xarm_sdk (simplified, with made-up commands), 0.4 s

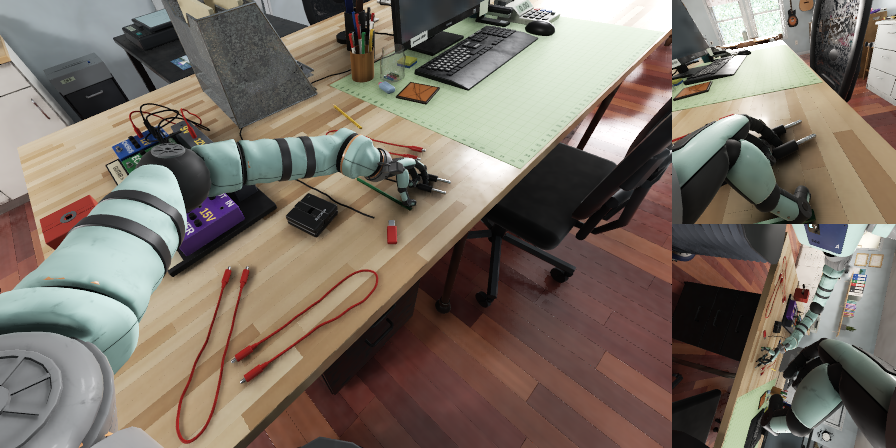R 442 -367 270, 73 23 -65, -30 95 0, 14, tips 14 21 90, 14 58 92, 5 37 62. L 668 136 5, -6 -56 -83, -99 10 0, 35, tips 13 -6 97, 13 -72 97, 5 -37 62. Base. Head 28 38. Camera 188 39 484, 53 36 -76, 45 -89 -11
right.set_servo_cartesian([441.5, -366.6, 270.2, -179.9, 49.8, -162.5])
right.set_gripper_position(146)
right.move_thumb(14.2, 20.7, 90.2)
right.move_index(14.1, 57.8, 91.7)
right.move_middle(5.0, 36.6, 62.4)
left.set_servo_cartesian([668.0, 136.4, 5.0, 179.9, -34.1, -95.9])
left.set_gripper_position(374)
left.move_thumb(13.5, -6.4, 96.8)
left.move_index(13.0, -72.5, 97.3)
left.move_middle(5.4, -36.5, 62.1)
base.move(0.0, 0.0, 0.0)
head.move(27.6, 38.2)

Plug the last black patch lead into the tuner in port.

right.set_servo_cartesian([441.4, -366.5, 270.1, -179.8, 49.9, -162.4])
right.set_gripper_position(145)
right.move_thumb(14.1, 20.6, 90.5)
right.move_index(14.2, 58.1, 92.0)
left.set_servo_cartesian([664.8, 133.9, -0.4, 179.8, -34.1, -95.8])
left.set_gripper_position(72)
left.move_thumb(14.6, -25.9, 93.3)
left.move_index(15.3, -52.7, 92.0)
left.move_middle(5.4, -36.6, 58.3)
